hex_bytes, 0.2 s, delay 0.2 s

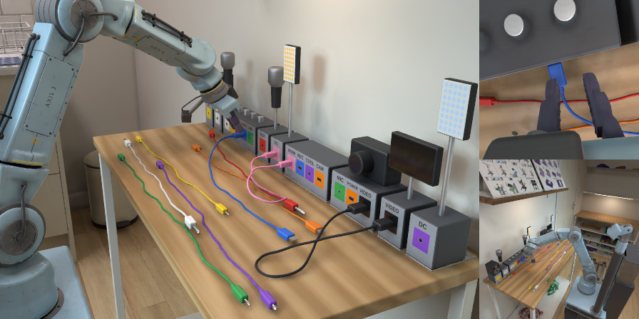R -16 341 1204, 46 87 19, 38 0 -92, 25. Base. Camera 1211, 0 34 94, 100 1 0

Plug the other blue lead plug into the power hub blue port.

7F9AC77F16E88059F0A87800800800
